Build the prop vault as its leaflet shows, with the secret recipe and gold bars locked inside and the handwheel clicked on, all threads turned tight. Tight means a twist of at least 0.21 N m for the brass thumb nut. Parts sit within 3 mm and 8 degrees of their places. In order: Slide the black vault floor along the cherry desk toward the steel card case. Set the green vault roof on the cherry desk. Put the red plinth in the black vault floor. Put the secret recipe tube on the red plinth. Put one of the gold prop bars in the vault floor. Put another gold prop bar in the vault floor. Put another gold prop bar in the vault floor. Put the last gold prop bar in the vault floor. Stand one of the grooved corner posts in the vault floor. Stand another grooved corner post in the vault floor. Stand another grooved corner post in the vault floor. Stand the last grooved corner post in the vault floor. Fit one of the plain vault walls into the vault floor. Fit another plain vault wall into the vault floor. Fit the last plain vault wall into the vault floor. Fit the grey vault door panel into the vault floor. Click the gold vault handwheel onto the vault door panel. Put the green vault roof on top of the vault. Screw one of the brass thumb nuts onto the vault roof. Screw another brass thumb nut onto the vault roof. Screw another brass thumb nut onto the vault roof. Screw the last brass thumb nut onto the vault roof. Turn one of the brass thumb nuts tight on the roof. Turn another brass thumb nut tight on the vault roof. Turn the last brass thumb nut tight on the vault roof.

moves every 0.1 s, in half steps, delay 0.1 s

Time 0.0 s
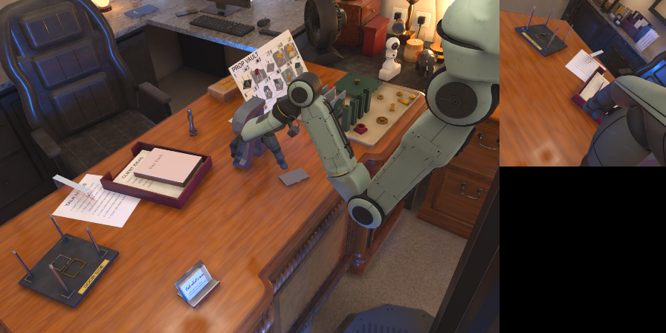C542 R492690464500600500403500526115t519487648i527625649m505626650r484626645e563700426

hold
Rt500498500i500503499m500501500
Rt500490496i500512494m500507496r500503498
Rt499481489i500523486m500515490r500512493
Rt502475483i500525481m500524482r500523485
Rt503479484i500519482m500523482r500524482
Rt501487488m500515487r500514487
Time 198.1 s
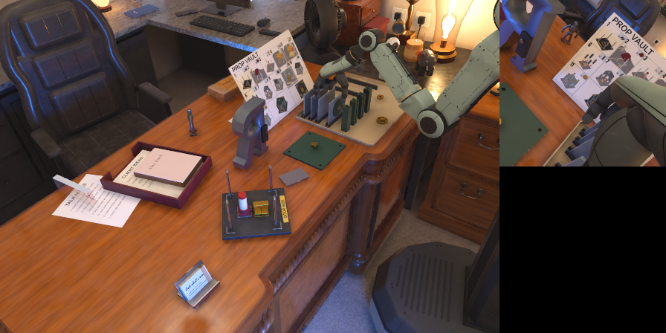C542 R563712582498600500409499541050t520508649i520602650m508552590r487549580e634697512

R557500588502476501500t500504500
R557502588503476499500i500496500m500500499r500500499
R556502585501476498500t500508500i500491500m500500497r500500497
R552504580500478500500t500502500i500498500m500501500r500500499
R544514567502482501500i499500500m500500501r500500501
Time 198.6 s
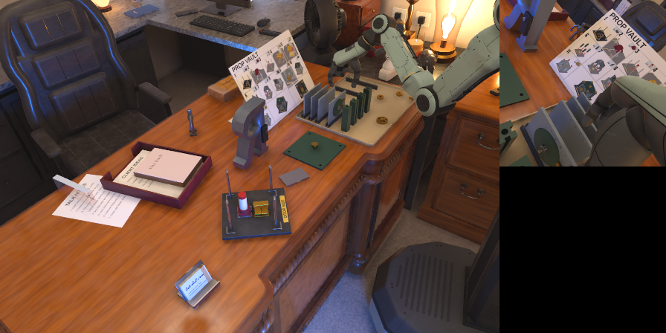C542 R579712606498600500402498518040t520514649i520596650m508552589r487549579e637689531

R532528549502488501500t500501500i500501500
R521548529500492500500
R510564515
R505574507503500499500
R502574501503500499500
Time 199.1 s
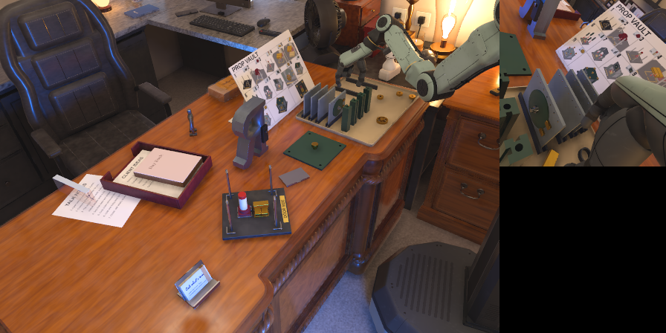C542 R587722618497600499400497507037t520517649i520594650m508552590r487549580e640684540

R501558498
R498538499
R498518499
hold
hold
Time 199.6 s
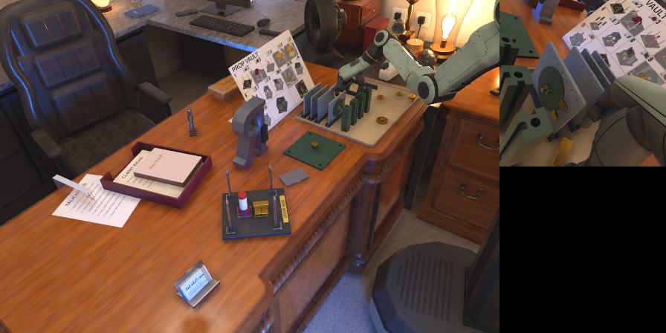C542 R587736618497600500400497507037t520517649i520594650m508552590r487549580e640685538

hold
hold
R498514499
R498530499
R501542498
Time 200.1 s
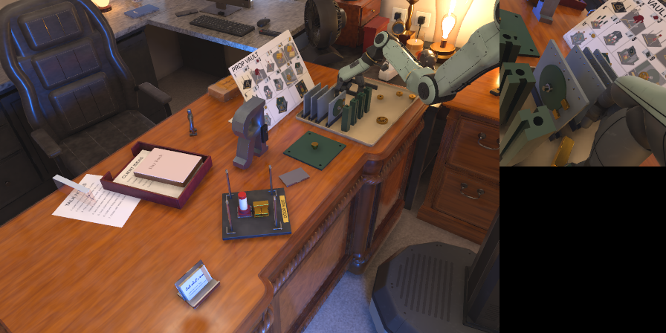C542 R587738618497600500400497507037t520517649i520594650m508552590r487549580e640686538

R501544498
R502536501
R502524501
R500512500500500500500i499502500
Ri499503500
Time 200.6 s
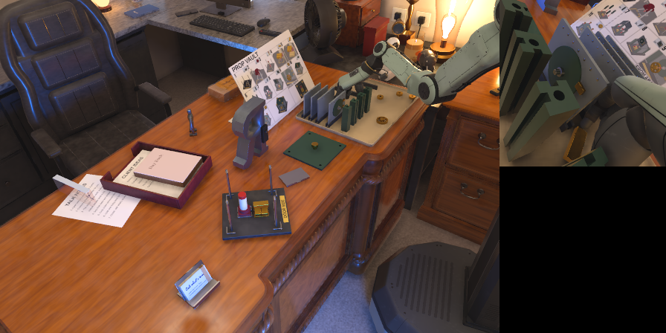C542 R587747618497600500400497507035t520517649i520592650m508552590r487549580e641686538

Rt500503500i499497500
Rt500505500i499496500
Ri500495500
R498504499i500495500
Rt500506500i501500500
Ri500501500
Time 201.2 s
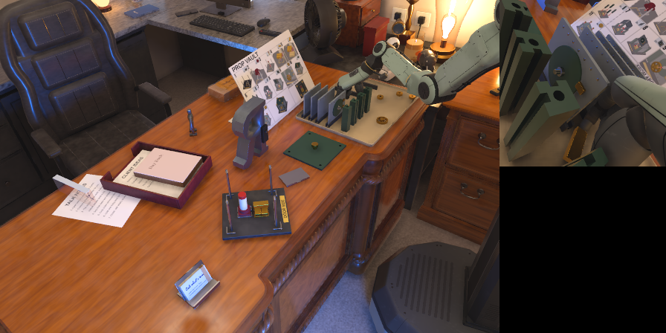C542 R587747618498600500400498507033t519518649i519588650m508552590r487549580e640685538

hold
Rt500506500
Rt500507500
hold
hold
Rt500508499
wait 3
Rt500504500i500497500
Rt501508499i501493499m500500498r500500498
Rt501512498i501490498m500499496r500500496
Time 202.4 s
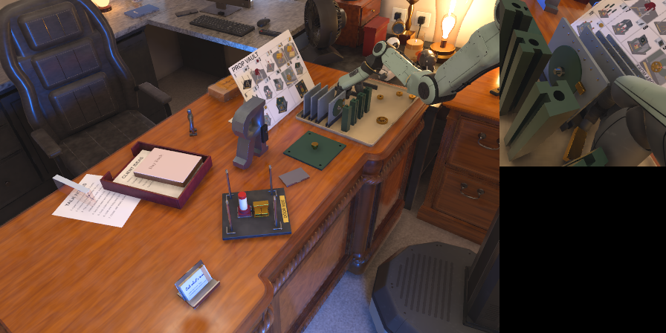C542 R587747618498600500400498507030t519521649i520589650m508552590r487549580e640685538

hold
Rt501513498i501492499m500500496r500500496
R498504499m500500496r500500497
Rm500500496r500500497
Rm500500496r500501497
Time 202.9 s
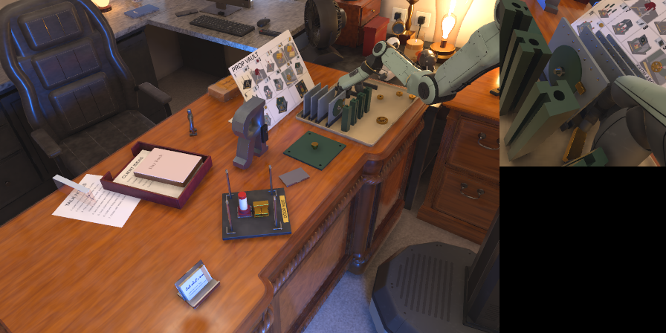C542 R587747618498600500400498507028t519521649i520586650m508552585r487549575e640685538

R498496499m500500496r500501497
R498482499
R497460501i501491498m500500497r500501497
R500442500
R501424498m500501498r500501497
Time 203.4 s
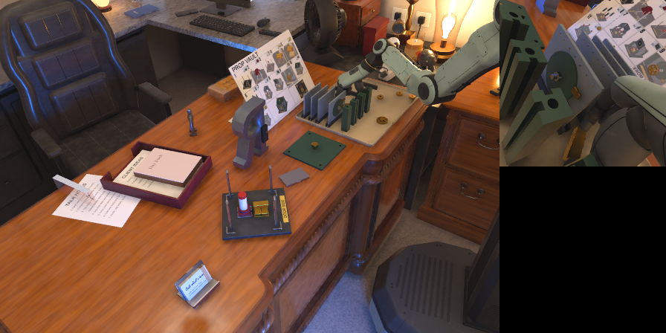C542 R587743618497600500400497507027t520523649i520587650m508552579r487550570e640686538

R499408497
R493400492
R485400481m500501499r500501499
R478410465
R468426449498498499500
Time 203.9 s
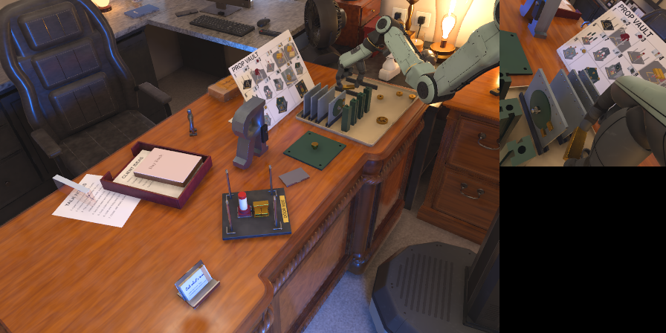C542 R586721617497600501400497507028t520523649i520587650m508553577r487551567e639685539

R457448432
R451468419497498501500
R445484409497498501500
R443494408498496499500
R443498408
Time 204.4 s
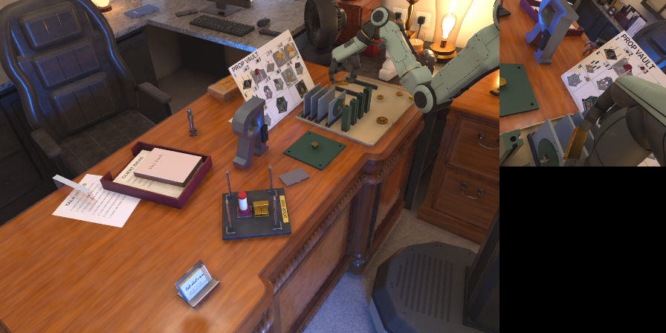C542 R574706597497600500400497506028t520523649i520587650m508554576r487552567e635689530

R445500409
R445500409499498502500
R443500408
R443500408498498499500
R444502406498496499500
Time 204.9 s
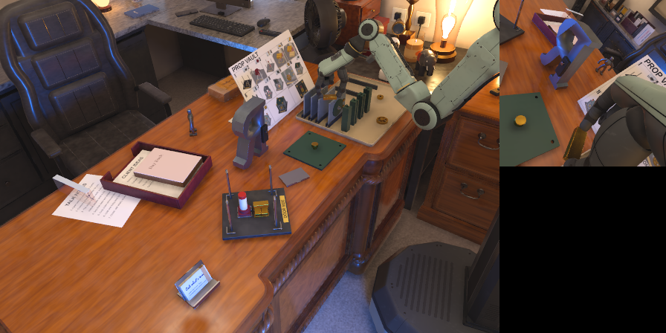C542 R558705572497600501400497504028t520523649i520587650m508554576r487552567e631695516

R443500408
R445500409
R445498409499498502500
R445500409
R445500409499498502500
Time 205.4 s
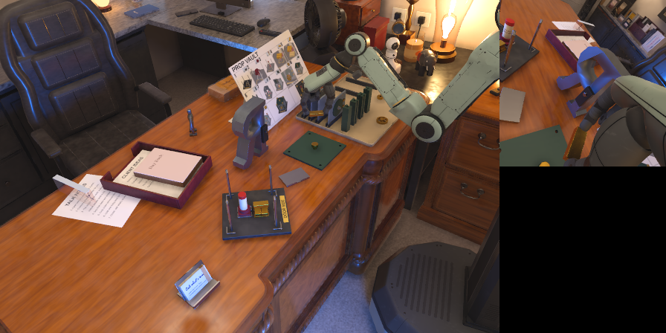C542 R542706547498600500400498502028t520523649i520587650m508554576r487552567e627697505

R445500409
R443500408500498500500
R445500409
R445498409499498502500
R445498409499498502500
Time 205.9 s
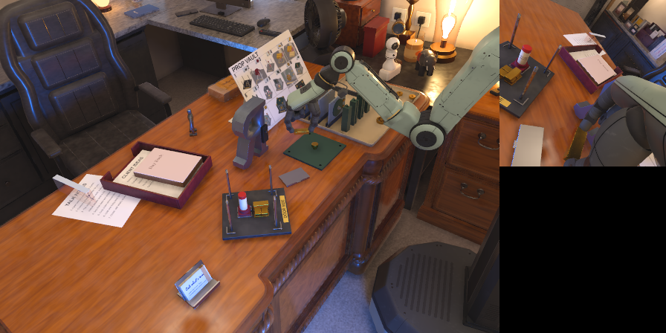C542 R526706522499600500400499500028t520523649i520587650m508554576r487552567e622697497

R446500407
R445500409499496502500
R445500409
R445500409
R445504409499498502500
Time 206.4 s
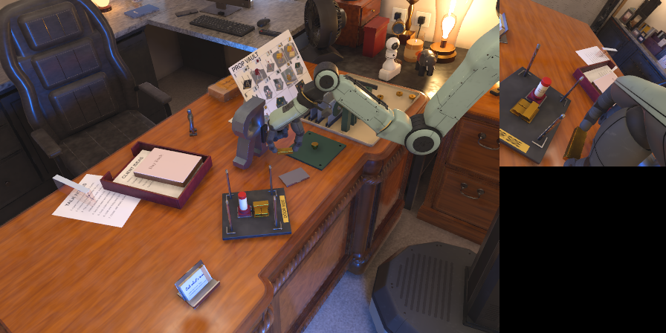C542 R510706497499600500400499498028t520523649i520587650m508554576r487552567e613695489

R445516412
R451534422
R460550435500498500500
R469570452
R479588468
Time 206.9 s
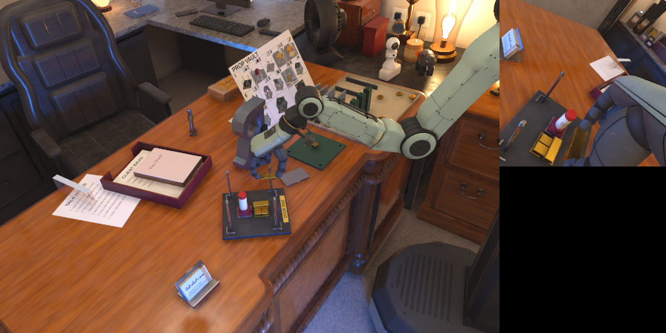C542 R497712476499600500400499497028t520523649i520587650m508554576r487552567e605691481

R490594481
R497588494
R502572501
R503550504
R502528505
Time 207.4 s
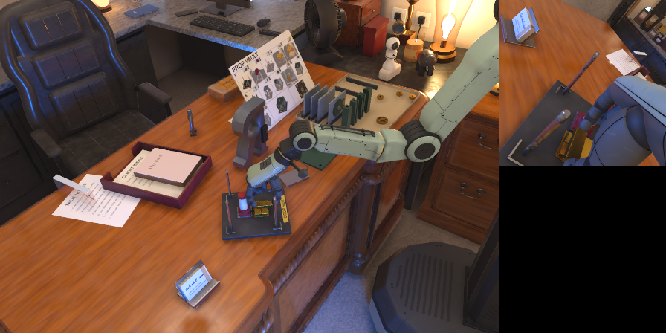C542 R493736469500600500400500496028t520523649i520587650m508554576r487552567e608693479

R501512503499500502500
hold
hold
hold
R499502506495500502500
